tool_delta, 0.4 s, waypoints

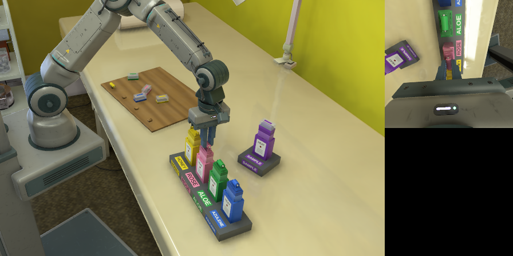R 76 714 910, 1 100 0, -90 0 -43, 12. Base. Camera 886, 3 59 81, 100 -4 0

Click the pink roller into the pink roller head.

R500500516500500500496 B500500500
